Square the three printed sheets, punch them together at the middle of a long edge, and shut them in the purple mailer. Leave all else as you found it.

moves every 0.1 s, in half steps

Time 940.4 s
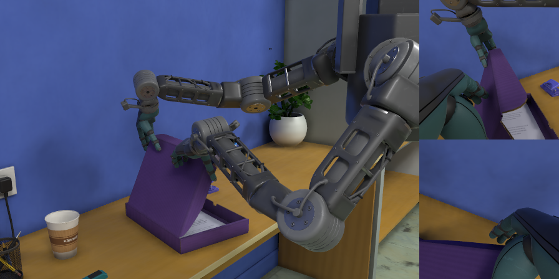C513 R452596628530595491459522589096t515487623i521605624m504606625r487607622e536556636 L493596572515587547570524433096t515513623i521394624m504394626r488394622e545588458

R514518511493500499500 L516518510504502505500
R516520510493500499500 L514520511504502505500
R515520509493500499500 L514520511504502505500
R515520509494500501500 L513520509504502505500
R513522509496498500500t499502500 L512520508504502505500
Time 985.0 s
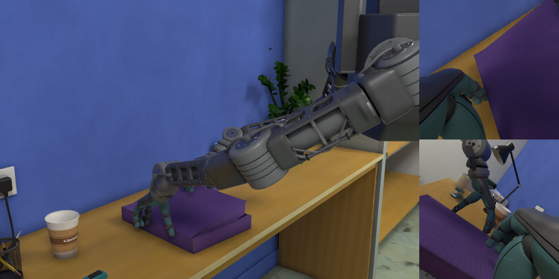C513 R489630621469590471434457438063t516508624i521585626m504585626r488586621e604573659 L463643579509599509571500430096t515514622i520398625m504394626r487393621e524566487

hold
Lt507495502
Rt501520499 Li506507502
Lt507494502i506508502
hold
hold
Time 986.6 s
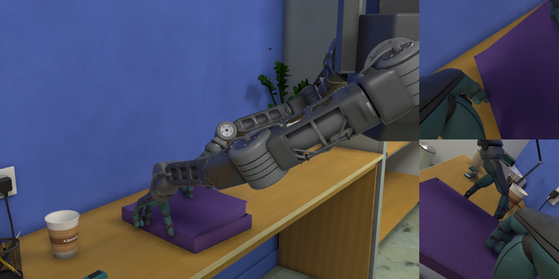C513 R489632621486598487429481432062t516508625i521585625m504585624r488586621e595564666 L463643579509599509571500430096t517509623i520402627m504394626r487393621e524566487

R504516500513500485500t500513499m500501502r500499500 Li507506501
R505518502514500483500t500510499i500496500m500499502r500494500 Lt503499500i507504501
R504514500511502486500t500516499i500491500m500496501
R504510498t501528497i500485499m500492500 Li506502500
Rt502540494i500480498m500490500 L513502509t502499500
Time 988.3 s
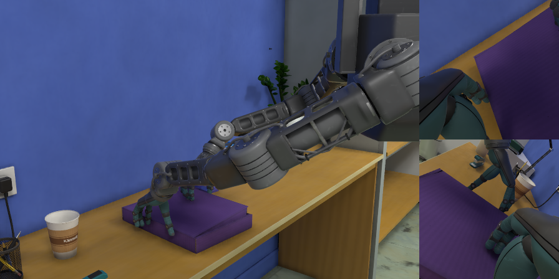C513 R489634622493600494427490432066t515502624i521582626m504584625r488581621e592564666 L463643579509599510572500430096t515512623i521402626m504394626r487393621e524566487

R504508498504500494500t501516500i500497500m500499500
R507510501506500493500t501524499i500493500m500497500 L509502505i505498499
R511512506509500491500t501527498i500491499m500495500 L505502502499502498500
R515514509510500489500t501525498m500495500 L502502499i505498499
R516514510510500489500 L499500498
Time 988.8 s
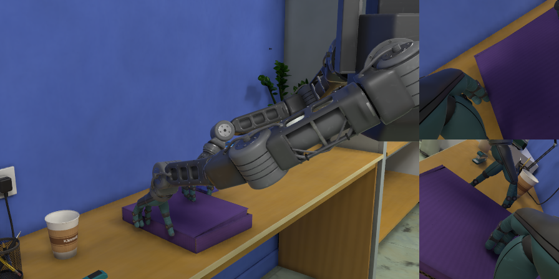C513 R491635623496600497427495432053t514512624i521579625m504582625r488580621e592563666 L463643579510599509572499430096t515512623i522401626m504394626r487393621e524566487

R509512505508500490500t501515498i500493499m500494499r500495500 L499500498i503499500
R506512504t501500500i500504500m500502500r500500501 Li502500501
R503512503506500495500t500487501i500509501m500504501r500504500 Li501502501
R506514504505500496500t500482501i500514501m500509501r500508500
R503512503t500489501i500513501m499508501 Li500501500
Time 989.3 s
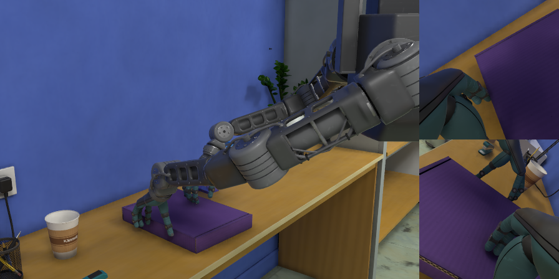C513 R492637624501600502427502431055t515512624i521581625m504582625r488583622e590563666 L462643579510599509571499430096t515512623i524401626m504394626r487393621e524566487

Rt500496500i500511500m499507500
Li499500500
Li499500500
R500500500500500500500i500502500 L500500500i499500500
Ri500501500m500501501 Li499500500
Ri500498500
Ri500495500m501498500 Li499500500
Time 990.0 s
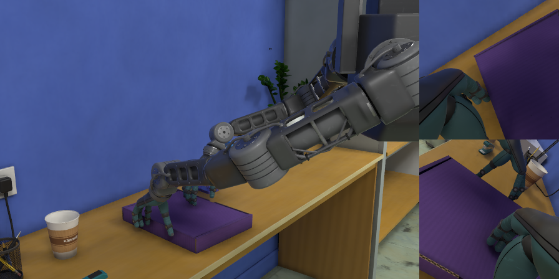C513 R493638624501600501427502431066t515508624i521590625m504588625r488586621e590564666 L463643579510599509571499430096t515512623i521401626m504394626r487393621e524566487

Li500495499
R503494501i500497500m500497500 L498494496i500493498
R506478504 L494478492
R515456504t500490500i500510500m500509500r500511500 L493458484
R529434500t500480499i500517500m500520500r500518500 L501436473
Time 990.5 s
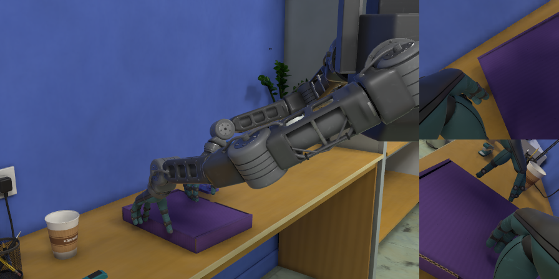C513 R494634625501600502427502431067t515506624i521588626m504588626r488588622e592560668 L462639577510599509571499430096t515512623i521396625m504394626r487393621e523565484

R542420492m500519500r500515500 L514422463
R551414486i500509498r500509500 L523412454
R553412482i500504499r500505500 L525410453e485470414
R552412483 L526412455e488466422
R551414481e489318514 L524412456e493466431
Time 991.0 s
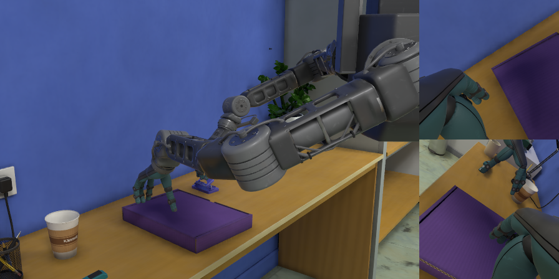C513 R506612622501600502427502431096t515488623i521605624m504606626r488606622e596532677 L467618567510599509571500430096t515512623i521396625m504394626r487393621e519558464

R551412481e491316495 L526412455e496468434
R546422486 L523420459e497468444
R530452493 L514452474
hold
hold
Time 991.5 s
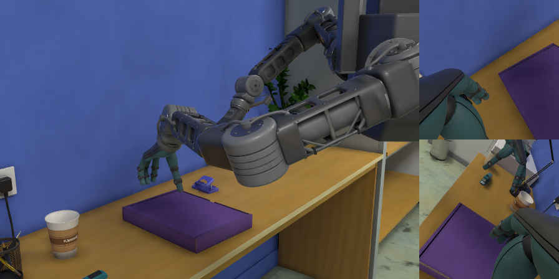C513 R515598619501600502427502432096t515488623i521606624m504606626r488607622e596501675 L471603558510599509571499430096t515512623i521396625m504394626r487393621e519553453

L499500503
hold
hold
hold
hold
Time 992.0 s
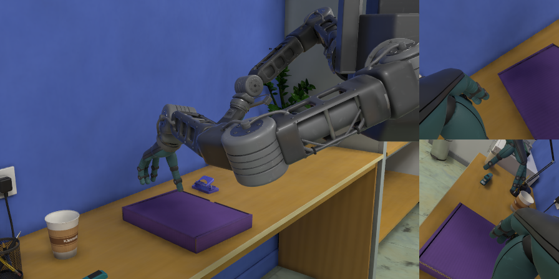C513 R515598619501600502427502431096t515488623i521606624m504606626r488607622e596502675 L471603559510599509571499430096t515512623i521396625m504394626r487393621e519553453

hold
hold
hold
hold
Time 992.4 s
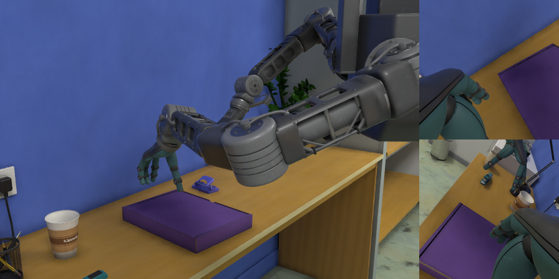C513 R515598619501600502427502431096t515488623i521606624m504606626r488607622e596502675 L471603559510599509571499430096t515512623i521396625m504394626r487393621e519553453

hold
hold
hold
hold
hold
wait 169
done
